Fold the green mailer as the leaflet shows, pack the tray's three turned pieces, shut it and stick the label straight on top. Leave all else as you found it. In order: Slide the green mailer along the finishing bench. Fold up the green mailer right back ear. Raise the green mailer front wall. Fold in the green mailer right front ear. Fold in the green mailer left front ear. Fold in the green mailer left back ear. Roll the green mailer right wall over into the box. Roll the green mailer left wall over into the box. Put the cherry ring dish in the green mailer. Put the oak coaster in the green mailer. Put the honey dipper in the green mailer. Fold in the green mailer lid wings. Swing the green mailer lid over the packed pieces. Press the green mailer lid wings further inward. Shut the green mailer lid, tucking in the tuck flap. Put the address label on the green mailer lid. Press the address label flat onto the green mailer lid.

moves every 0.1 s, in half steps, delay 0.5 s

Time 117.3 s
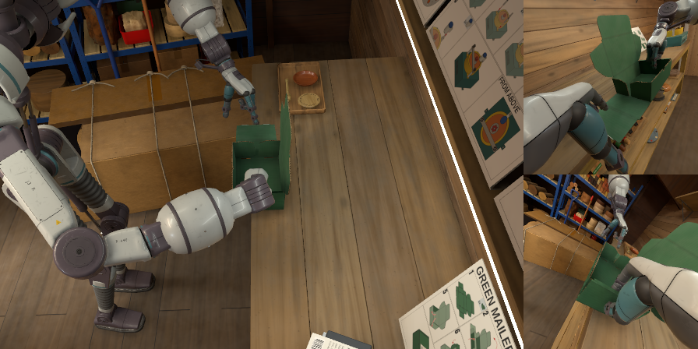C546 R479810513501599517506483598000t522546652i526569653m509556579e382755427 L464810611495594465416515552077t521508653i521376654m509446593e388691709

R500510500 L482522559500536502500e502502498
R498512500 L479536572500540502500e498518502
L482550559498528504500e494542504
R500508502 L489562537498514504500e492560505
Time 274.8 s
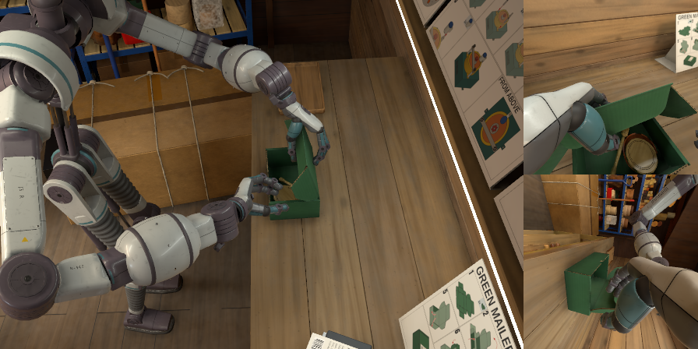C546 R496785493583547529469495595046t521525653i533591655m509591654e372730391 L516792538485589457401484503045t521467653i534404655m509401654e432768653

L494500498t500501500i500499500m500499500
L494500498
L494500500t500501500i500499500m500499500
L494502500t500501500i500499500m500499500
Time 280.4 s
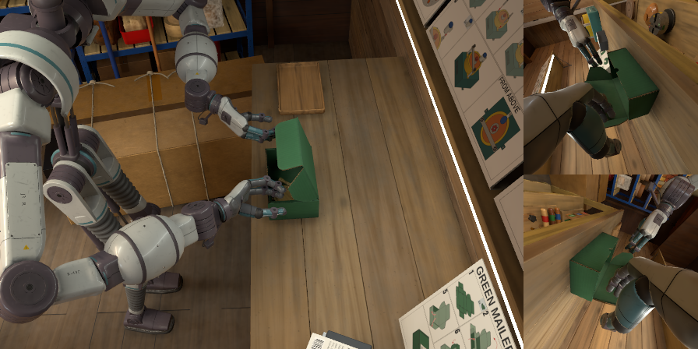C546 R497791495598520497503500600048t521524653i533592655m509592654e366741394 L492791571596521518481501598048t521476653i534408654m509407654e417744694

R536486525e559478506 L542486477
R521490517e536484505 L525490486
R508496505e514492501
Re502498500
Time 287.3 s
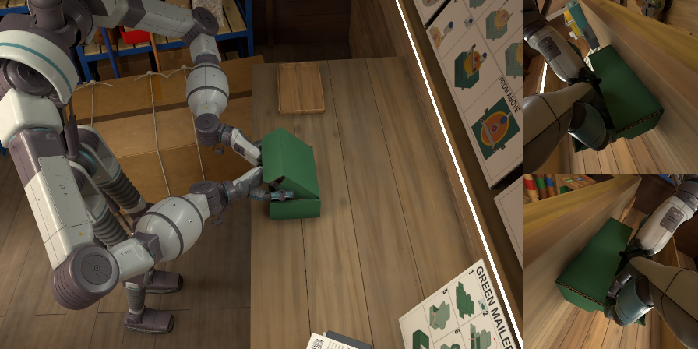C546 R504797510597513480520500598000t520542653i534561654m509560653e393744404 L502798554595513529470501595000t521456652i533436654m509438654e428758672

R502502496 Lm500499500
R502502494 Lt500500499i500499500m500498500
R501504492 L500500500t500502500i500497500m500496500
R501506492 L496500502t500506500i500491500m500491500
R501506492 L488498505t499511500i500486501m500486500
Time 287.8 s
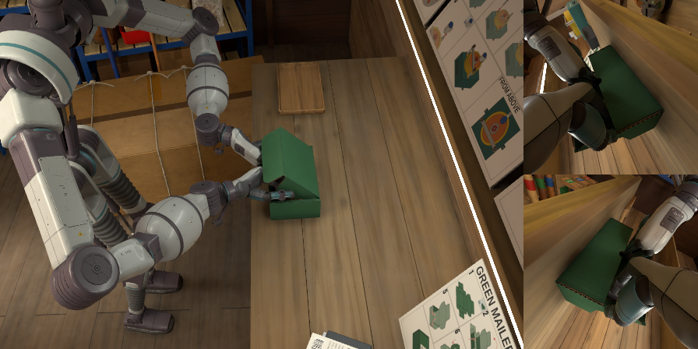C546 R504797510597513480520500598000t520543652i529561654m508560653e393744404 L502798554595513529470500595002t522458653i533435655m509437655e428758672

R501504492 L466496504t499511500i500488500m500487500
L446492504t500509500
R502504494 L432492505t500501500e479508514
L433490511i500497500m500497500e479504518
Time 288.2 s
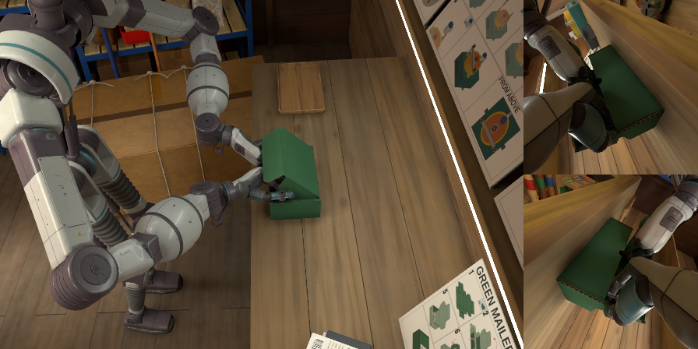C546 R504797509597513480520499598000t521542653i533560653m508560654e393743403 L502798555595514529470500595007t522461653i533433654m509434655e428758673

L443488538500500500500t500501500i500494500m500494500e471490540
L459484565t500506500i500491500m500491500e462472563
L478470580494496506500t500509500i500490500m500490500e463454571
L491460575489490515500t500502500i500498500m500498500e472450562
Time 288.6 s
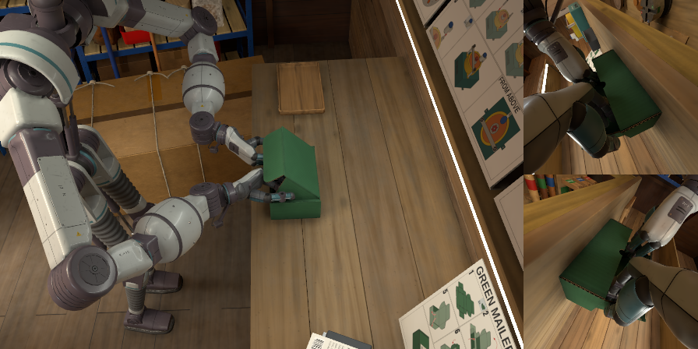C546 R504797509597513480520500598000t520542653i533560653m509561654e392743403 L494797555595514529470500596033t521473653i533420654m509420654e425759675

L504456552482484527500t500503500i500498500m500498500
L510456529475478538500t500505500i500496500m500496500
L513454515469474544500t500509500i500491500m500491500
L515452513467474546500m500492500
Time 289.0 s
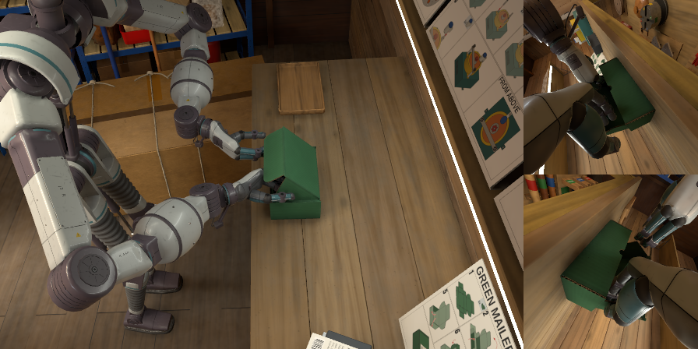C546 R504797509597513480520500598000t520542653i533560653m509561654e392743403 L483793566594516529470501595046t521477653i533411654m509411654e418754685

L517452509469474546500t500503500
L518454505469474546500t500499500e536464495
L520458499469474546500
L522462492467474543500t500499500i500498500m500498500
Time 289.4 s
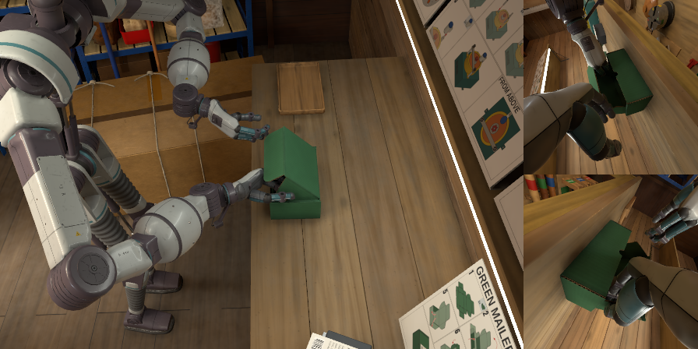C546 R504797509597513480520500598000t520542653i533560653m509561654e392743403 L483786574586538536459507591054t521481653i533407654m509407655e418747691

Rt506527490i495484493m499493498 L519470487462470535500t500501500i500497500
L517476483458466527500m500498500
L518484477456464523500
L520488470455464521500e508524477
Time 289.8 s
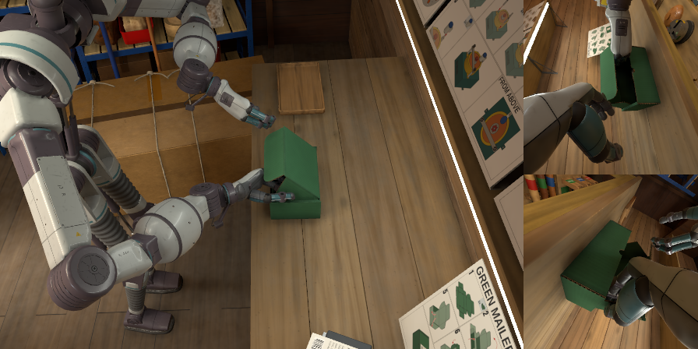C546 R504797509597513480520500598000t520542653i533560653m509561654e392743403 L485778576562570537441510580064t521485653i533401654m509401655e424740691

L519490463457464519500e510528471
L519492461457464519500
L517494459457464519500
Rt506528490i491485492m500494497 L517496461457464519500
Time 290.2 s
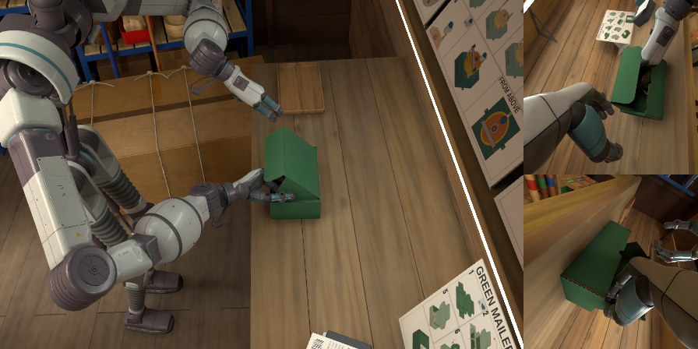C546 R504797509597513480520499598000t521541653i537558653m508560655e392743403 L488773572534591523421515559066t521485653i533399654m509398654e427742687

L517496461457464519500
L517500465457464519500
L515502461461466517500e494544468
Rt507529489i492484491m499495497 L513508459467472514500
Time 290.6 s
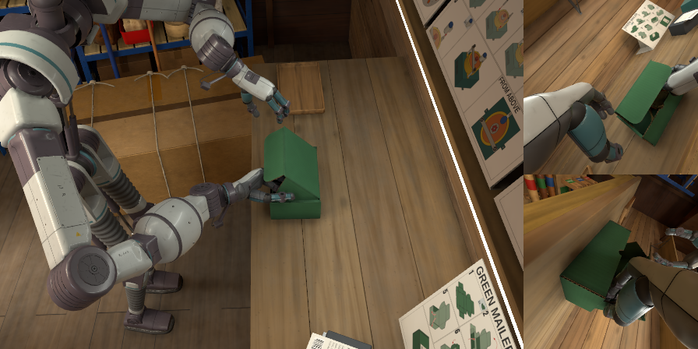C546 R504797509597513480520499598000t521541653i536558653m508560655e392743403 L491772565519598503408517536067t521485653i533399654m509398654e428748681

L510514447480484507500
L509522437492494503500
L507526433
L506526441
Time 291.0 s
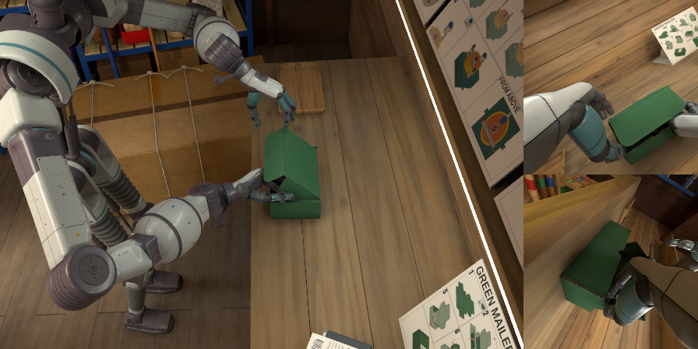C546 R504797509597513480520499598000t521541653i536558653m509560654e392743403 L494771556508597477401510507067t521485653i533399654m509398654e427757674

L503518464
hold
hold
hold
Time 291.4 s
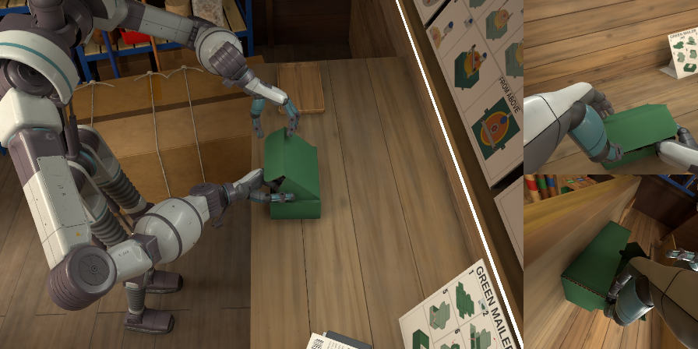C546 R504797509597514480520500598000t520542653i532559653m509561654e392743403 L496774544506594466400504496067t521485653i533399654m509398654e430764663

hold
Rt506522493i497487494m500496499 L510508501500506498500t500497500i500502500m500502500
Rt502507498i499495498m500499499 L516514503500512498500i500501500m500501500e499488518
Rt500499500i499500500m500500499 L512514503500510496500t501492500i500503500m499503499
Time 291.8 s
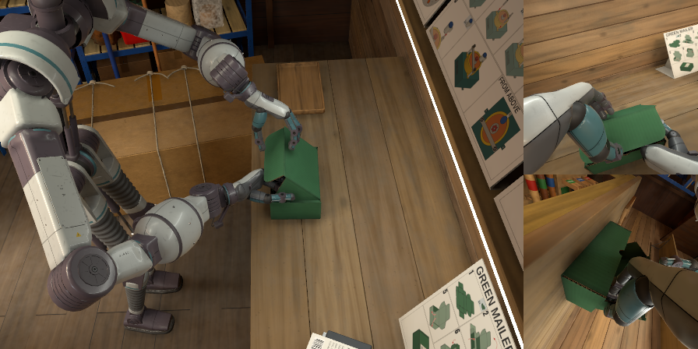C546 R504797508597514480520500598000t520542653i532559653m509561654e392743403 L496777538506594466400505496067t521485653i533399654m509398654e431766659

Ri498501500m500501500 L502508502500504494500i500503500
L494508500499500492500t500501500i500502500m500502500
Rt501500499i500501499m500501500 L494506498499500492500
R498498498t501498500i500504500m500503500 Lm500502501
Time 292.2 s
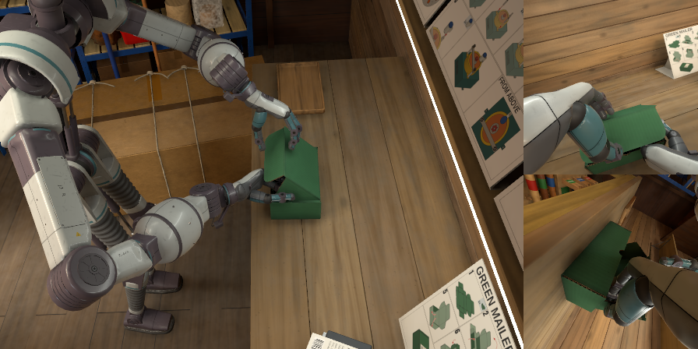C546 R504797508597514480520500598000t521541653i534559654m509561654e392743403 L498779538506594466400506500064t521484653i533400654m509399655e430765661

R490498499t501494500i500512501m500510500 L498504500t500501500
R468496498t501491500i500517501m500520501 Lm500503500
R444494498i501515501m500516500 Lm500503500
R428492497t500497500m500508500
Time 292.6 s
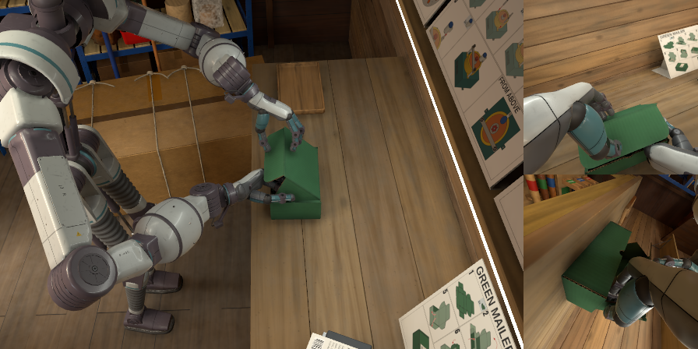C546 R504797508597514480520500598002t520539653i533561654m509562654e392743403 L498780539510593466401511502060t522481653i533402654m509400654e429766662

R429490491t500501500
R441490462t500501500i500502500m500501500
R459486429t500501500
R473484402t500502500
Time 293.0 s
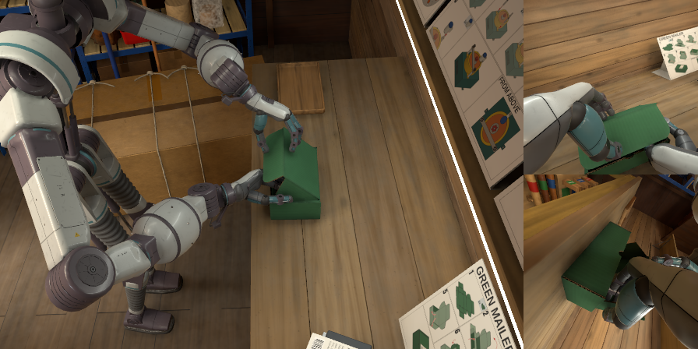C546 R499797508597514480520500598027t521531653i533577654m509580655e389742401 L498780539510593466401512502060t521482653i533402654m509401655e428766663

R482480391
R491474398
R494474416 Lm499501499
R498480450
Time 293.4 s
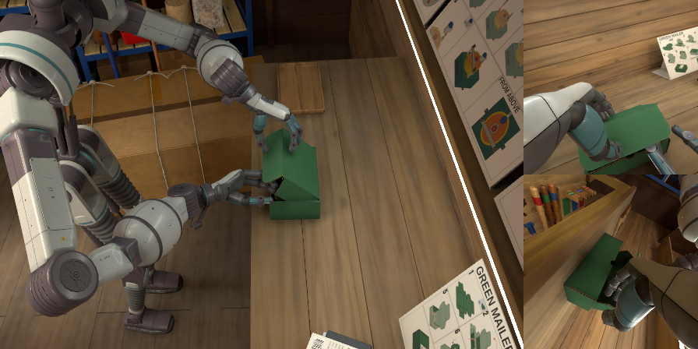C546 R487795503597514480521500598029t521532653i533581655m509582654e379736395 L498780539510593466401511502060t521482653i533402654m509402655e428766663

hold
Lm500501500
hold
hold
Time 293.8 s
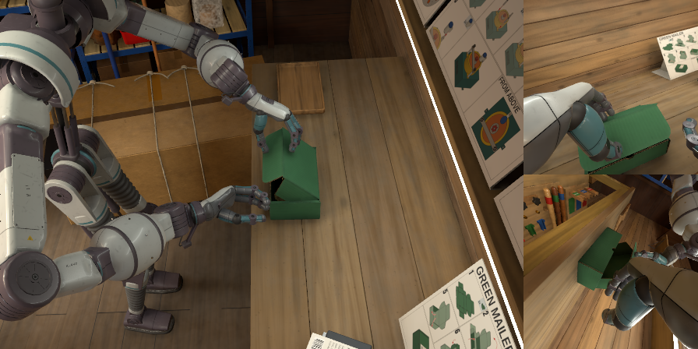C546 R484790483597514480520500598028t521533653i533581655m509582654e367722387 L498780539510593466401511502060t521482653i533402654m509402655e428766663

R500500500 L494508498499498484500t500498500i500501500
L488514497500496468500t500494500i500503500m500502500
L484522497499496462500t500494500
L486524499499498462500t500495500i500503500m500503500e453530513
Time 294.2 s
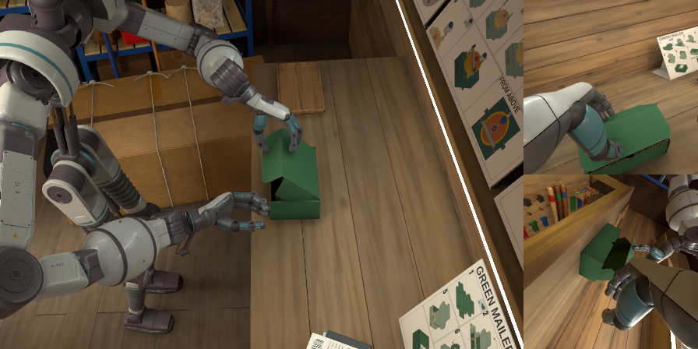C546 R484788479597514480520500598028t521533653i533581655m509582654e365720386 L498780539510593466401511502060t521482653i533402654m509402654e428766663

L490528499499500462500t500496500i500503500m500504500e451528516
L492528499499500464500t500496500m500504500e449530512
L494528500497500464500i500502500m500504500e448532508
L496528500499500464500e448530506
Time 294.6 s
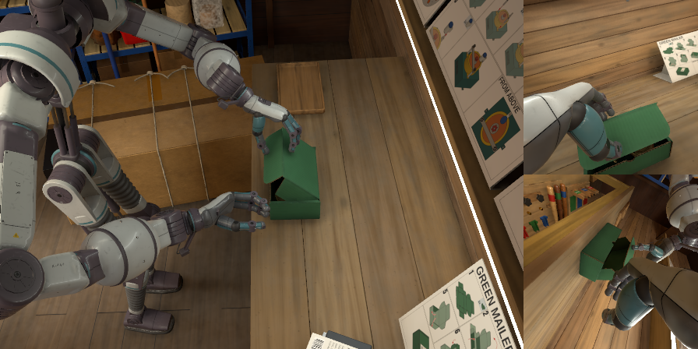C546 R484789479597514480521500598028t521533653i533581655m509582654e365720386 L497782538526590466404528500054t522478653i533404654m509403654e423771664

L498530500500500466500t500501500i500499500m500501500e450530502
L498524498500500466500t499500500i500501500e454528497
L498528500498500468500e458526497
L496526500498500472500t500501500i501500500
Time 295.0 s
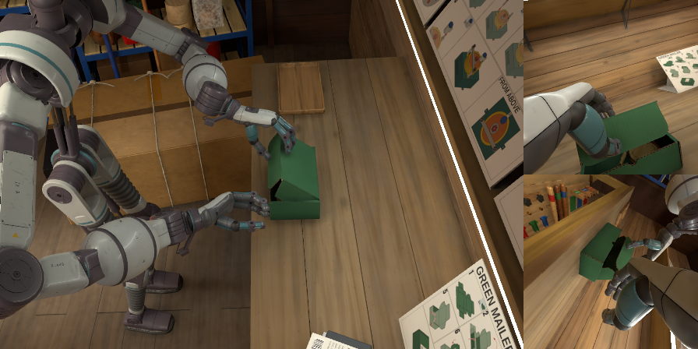C546 R484788479597514480521500598028t521533653i533581655m509582654e365720386 L496786538548581466414551500048t522475653i533407654m509405654e413776666

L498524500499500480500t500495499i500502500m500503499
L496520498
L496518498500500500500
L494514498500500506500t500495500i500503500m500503500
